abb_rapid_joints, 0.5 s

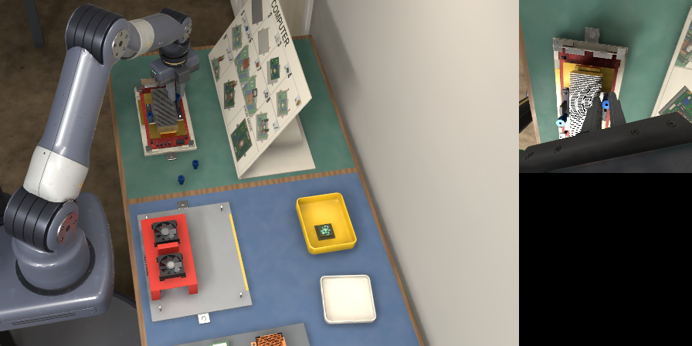R joints -53 49 71 0 60 -61, 378 426 878, 0 0 -100, 91 41 0, 14. Torso joints 484. Base. Camera 236 -845 2269, 17 57 -80, 98 -21 6
MoveAbsJ [-53.3,49.4,71.2,0.0,59.5,-60.9], vmax, fine, tool0;
g_MoveTo 13.7;
Set_torso [484.4];
Set_base [0.0,0.0,0.0];

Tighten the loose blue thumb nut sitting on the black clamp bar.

MoveAbsJ [-52.8,49.7,70.6,-0.1,59.8,7.0], vmax, fine, tool0;
g_MoveTo 9.7;
